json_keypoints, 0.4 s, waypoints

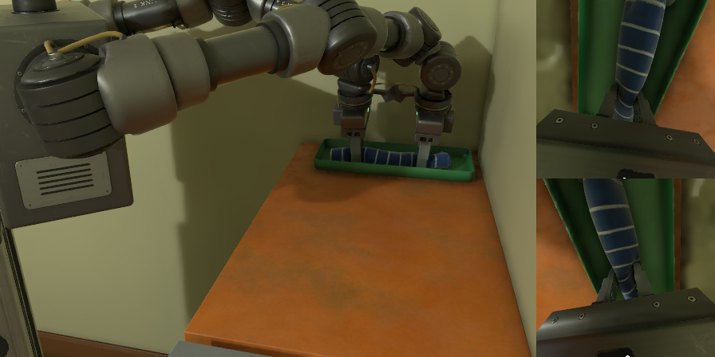R 731 -101 884, 10 21 -97, 62 75 22, 28. L 629 -16 885, 18 14 -97, -62 -75 -23, 28. Base. Camera 37 -896 1283, 37 84 -40, 91 -41 -2
{"right": {"points": [718.7, -126.2, 1000.3, 715.8, -119.1, 878.2, 745.3, -83.1, 888.9]}, "left": {"points": [607.0, -33.5, 1001.5, 613.8, -34.6, 879.2, 644.0, 1.7, 890.2]}, "base": [0.0, 0.0, 0.000]}

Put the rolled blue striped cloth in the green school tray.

{"right": {"points": [717.7, -127.3, 1011.0, 708.2, -128.3, 886.5, 750.9, -76.2, 902.0]}, "left": {"points": [606.4, -33.5, 1011.4, 607.3, -41.8, 887.0, 649.3, 8.8, 902.3]}}
